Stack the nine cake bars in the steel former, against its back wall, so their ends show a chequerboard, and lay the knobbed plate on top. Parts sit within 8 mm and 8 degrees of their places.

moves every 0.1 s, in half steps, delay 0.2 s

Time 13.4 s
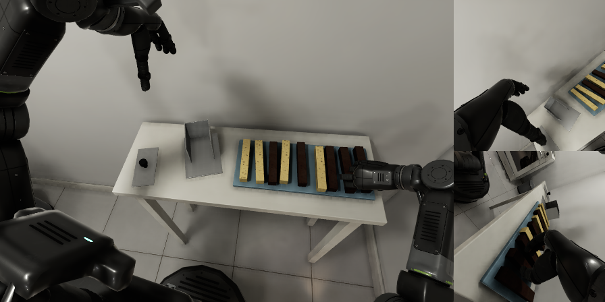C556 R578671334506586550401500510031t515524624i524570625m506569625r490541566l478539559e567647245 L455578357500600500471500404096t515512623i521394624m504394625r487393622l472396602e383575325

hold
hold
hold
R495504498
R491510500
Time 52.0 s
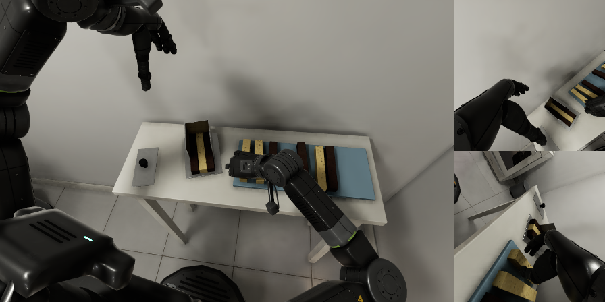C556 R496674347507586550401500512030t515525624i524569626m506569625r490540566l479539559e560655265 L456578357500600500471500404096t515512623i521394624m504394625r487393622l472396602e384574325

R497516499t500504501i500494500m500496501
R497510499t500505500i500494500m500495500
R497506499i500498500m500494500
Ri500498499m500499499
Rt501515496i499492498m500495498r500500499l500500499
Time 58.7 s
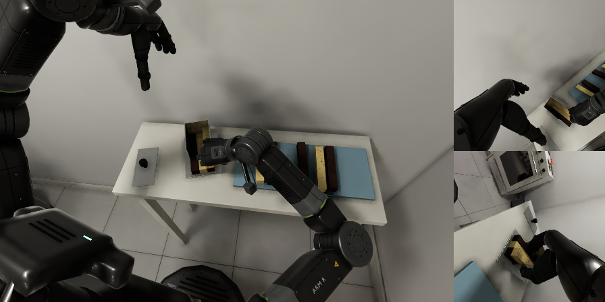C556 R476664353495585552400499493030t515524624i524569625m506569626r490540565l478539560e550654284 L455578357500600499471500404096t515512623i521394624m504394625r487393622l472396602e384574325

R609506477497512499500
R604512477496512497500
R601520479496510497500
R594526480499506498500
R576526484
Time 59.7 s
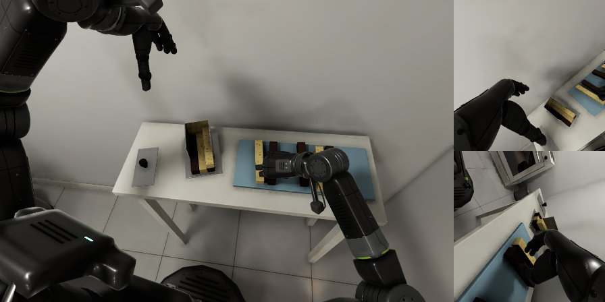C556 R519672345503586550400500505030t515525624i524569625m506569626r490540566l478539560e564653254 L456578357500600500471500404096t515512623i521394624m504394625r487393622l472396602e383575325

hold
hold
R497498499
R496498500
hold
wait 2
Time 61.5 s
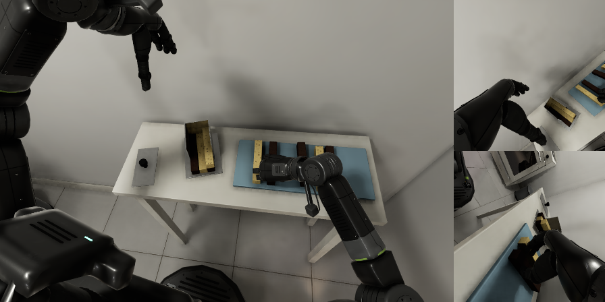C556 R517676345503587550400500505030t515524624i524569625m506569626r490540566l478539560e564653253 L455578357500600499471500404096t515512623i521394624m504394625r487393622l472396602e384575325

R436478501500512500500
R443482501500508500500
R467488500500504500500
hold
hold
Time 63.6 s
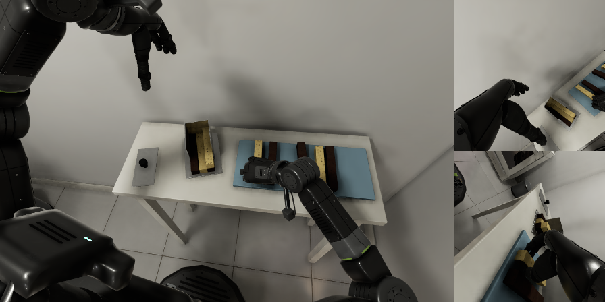C556 R506680345506587550401500513024t514526625i524566625m506566625r490540566l478539560e563656256 L455578357500600500471500404096t515512623i521394624m504394625r487393622l472396602e384575325

Rm499484493r500500497l501500497
Rm499483493r500500497l501501497
Rt504530488
Rr500500497l500500498
R497488499l500500498
R497472499r500501497l500500498
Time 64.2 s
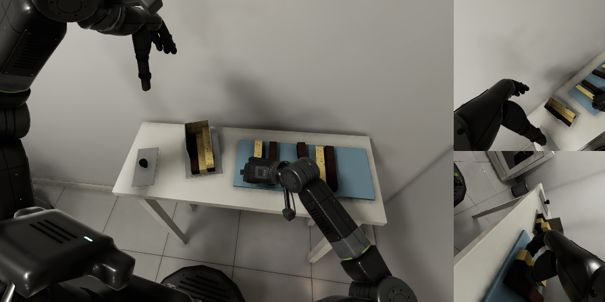C556 R506680345506587550401500513020t515529624i523564625m506564626r490540560l479540554e563656256 L456578357500600500471500404096t515512623i521394624m504394625r487393622l472396602e384575325

R497446499
R497420499
R496402500r500501499l500501499
R495394503e498458534
R482402513502494499500
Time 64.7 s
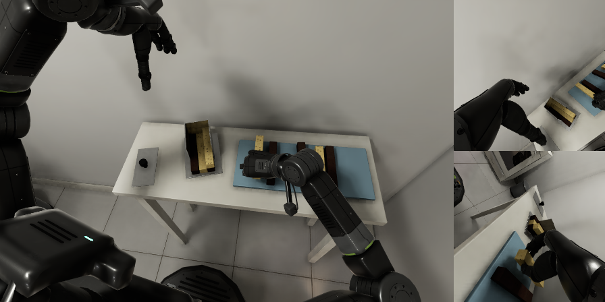C556 R506668345506587550401500513020t515529624i523565625m506564626r490541557l479540552e563653259 L456578357500600500471500404096t515512623i521394624m504394625r487393622l472396602e384575325

R460422528502486499500r499501499l500501499
R436452542502476499500
R419474549503472501500
R409490546504474500500
R402496536504480500500
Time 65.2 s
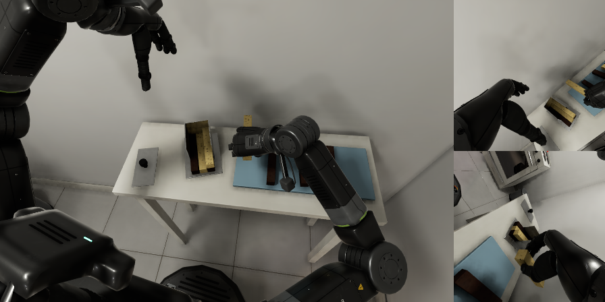C556 R495649353499586551400500498020t516529624i523565625m506564626r490542556l478542551e556645278 L455578357500600500471500404096t515512623i521394624m504394625r487393622l472396602e384574325

R397496520502486499500e454494562
R393498507e457490554
R397500498
R403502495503500501500
R421502493
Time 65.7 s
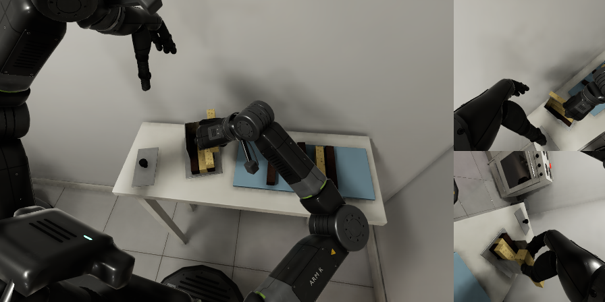C556 R472649358494586551401501488020t516529624i523565625m506564626r490542556l478542551e546644291 L455578357500600500471500404096t515512623i521394624m504394625r487393622l472396602e384574325

R446500494
R469498495
R485498496
hold
R497498499
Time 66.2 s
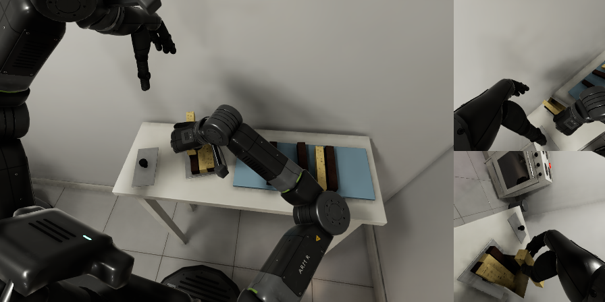C556 R457650357494585552401500488020t516529624i523565625m506564626r490542556l478542551e538643299 L455578357500600499471500404096t515512623i521394624m504394625r487393622l472396602e384574325

Rt502530488r500501500
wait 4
R501498497
hold
hold
hold
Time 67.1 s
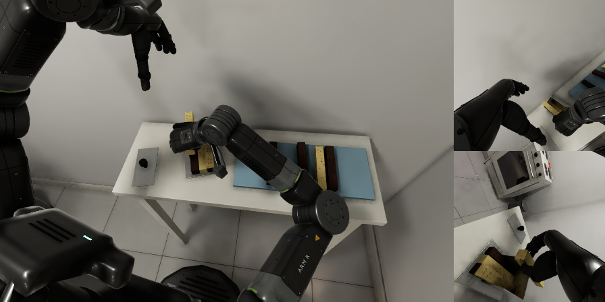C556 R456650357494585552401500488020t515529624i523565625m506564626r490543556l478542551e538644299 L455578357500600499471500404096t515512623i521394624m504394625r487393622l472396602e384574325

R498516496
R496536497502498499500
R496560497503496501500
R495572498
R494570496503496501500
R492556497503494501500
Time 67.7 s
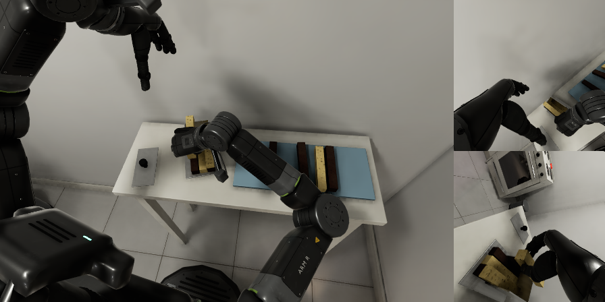C556 R456657357493585553401500487020t515529624i523565625m506564626r490543556l478542551e539648298 L455578357500600499471500404096t515512623i521394624m504394625r487393622l472396602e384574325

R493544499503494501500
R496538500500494500500
R497532499
R497526499t501523492i499489497m499487495
R498514501t500508498i500496499m500496498
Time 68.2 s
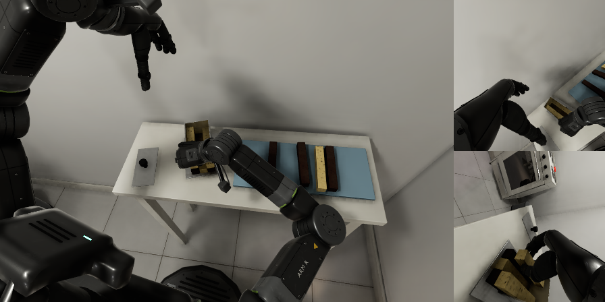C556 R455672357490584553402500482020t515529624i523565625m506564626r490543556l478542551e539658294 L455578357500600499471500404096t515512623i521394624m504394625r487393622l472396602e384574325

R499506503t500499500i500501500m500501500
Rt500499500i500501500m500501500e501494502
R497498499t500499500i500502500m500502500
R499496498t500499500i500502500m500502500
Rt500496500i500504500m500505500r500499501l500499501
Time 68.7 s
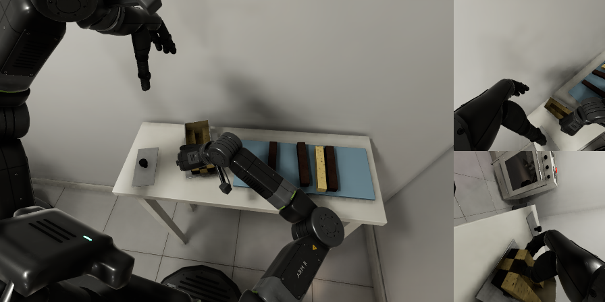C556 R454675358490584553402500482024t515527625i523566625m506566626r490543556l478542551e539659294 L455578357500600500471500404096t515512623i521394624m504394625r487393622l472396602e384574325

R499494498m500503500r500500503
Rt500498500i500501500m500502499r500499504l500499504
R498496496r500497505
Rr500497504l501499506
Rr500498504l501499504
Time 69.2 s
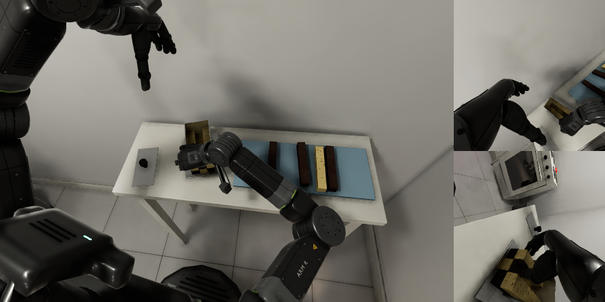C556 R454675358490584553402500482032t515523625i523570625m506570626r490542559l478540553e539658294 L455578357500600499471500404096t515512623i521394624m504394625r487393622l472396602e384574325

R500490496r500500502l501499504
R502472486r500500502
R515452475500502500500t500501500m500499500
R535442466500504500500r500501501
R564450467500506500500r500501501
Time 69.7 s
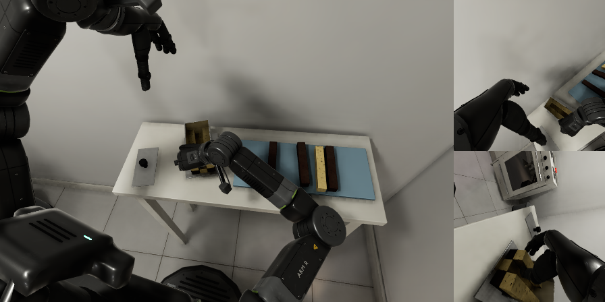C556 R455673356490584553402500482032t515523625i523570625m506570625r490539564l479539559e540657294 L455578357500600499471500404096t515512623i521394624m504394625r487393622l472396602e384574325

R591472472499508498500
R607494478497510499500
R612500480497512499500
R610500481498512501500
R610500481497512499500e545488421
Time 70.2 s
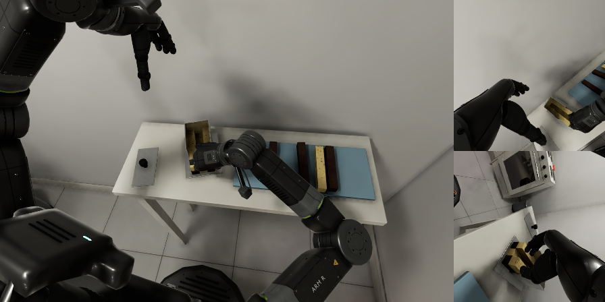C556 R472664350493584553401500487030t515524625i523570625m506569625r490540566l479539560e551653283 L455578357500600499471500404096t515512623i521394624m504394625r487393622l472396602e384574325

R610500481497512499500
R610498481497512499500
R609500482497510499500
R609498483497510499500
R609498483499512498500
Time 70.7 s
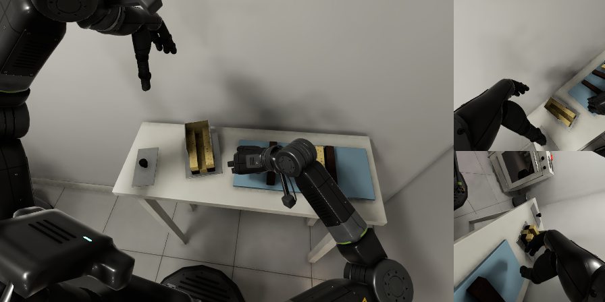C556 R501664345498585552400499498030t515524625i523570625m506569625r490540566l479539560e562651263 L455578357500600500471500404096t515512623i521394624m504394625r487393622l472396602e383574325

R610500481499512498500
R610500481497512499500e513480447
R610498481497512499500
R609500482497512499500
R609506482499510498500
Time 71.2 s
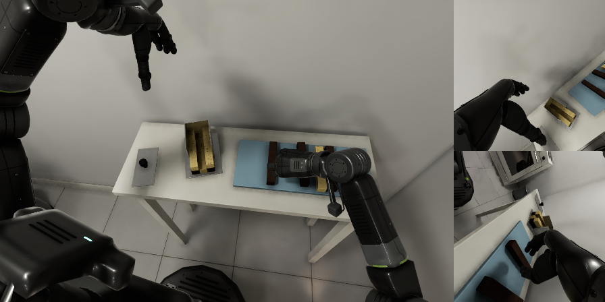C556 R530665341503586551400500507030t515524625i523570625m506569625r490540566l479539560e566648248 L456578357500600499471500404096t515512623i521394624m504394625r487393622l472396602e383574325

R604514482499508498500
R600522481499506498500
R580524486
R553518490
R527510496
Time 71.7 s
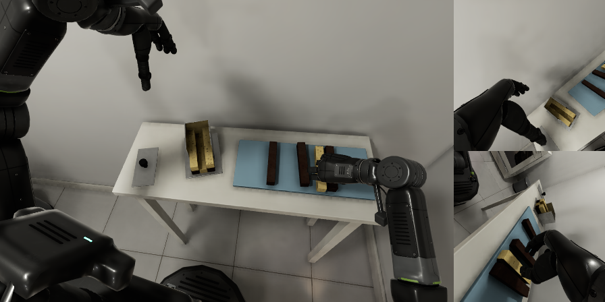C556 R558668337508586550401500515030t515524625i523570625m506569625r490540566l479539560e567646240 L456578357500600500471500404096t515512623i521394624m504394625r487393622l472396602e383574325

R512504497
R504500498
hold
hold
hold
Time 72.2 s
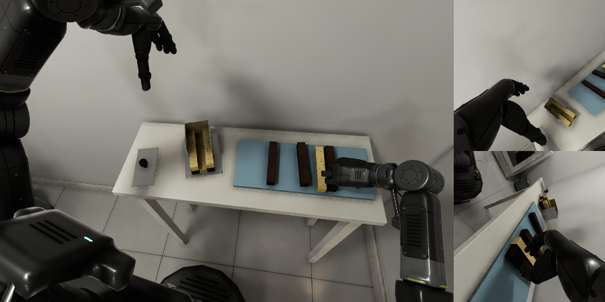C556 R566671336508587549401500516030t515524625i523570625m506569625r490540566l479539560e567646240 L455578357500600499471500404096t515512623i521394624m504394625r487393622l472396602e383574325

hold
hold
R496496500
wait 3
R496508497
R496518497
R496522497
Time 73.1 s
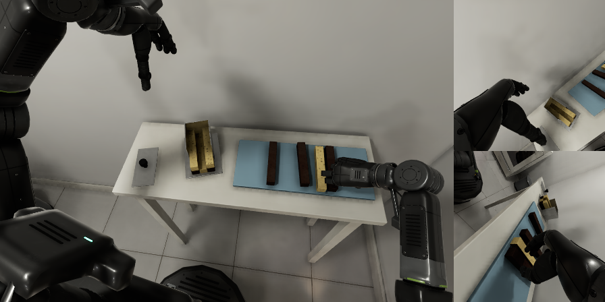C556 R566671336508587549401500516030t515524625i523570625m506569625r490540566l479539560e567646240 L456578357500600500471500404096t515512623i521394624m504394625r487393622l472396602e383574325

R499514498
R510508498
R520502495
R524498495
R522496496500498500500e501494506
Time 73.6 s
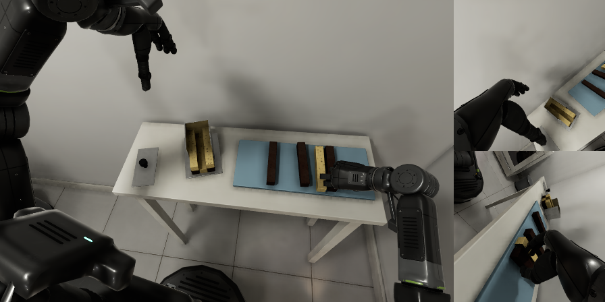C556 R566675335508587549401500516030t515524625i523569625m506569625r490540566l479539560e567647239 L455578357500600500471500404096t515512623i521394624m504394625r487393622l472396602e383574325

R514490496500494500500
R505482497500488500500
R494478501500480500500
R487480502500476500500
R487486502500482500500
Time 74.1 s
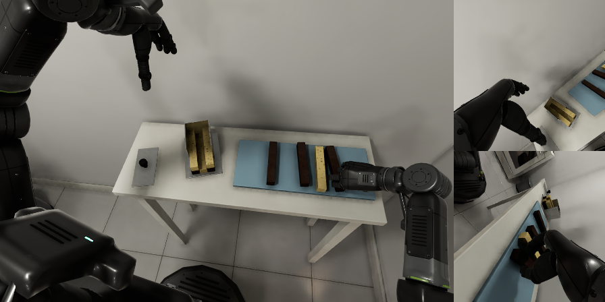C556 R571674335506587550401500512030t515524625i523570625m506569625r490540566l479539560e567647242 L456578357500600499471500404096t515512623i521394624m504394625r487393622l472396602e383575325

R493490499500490500500
hold
R497496499
hold
hold
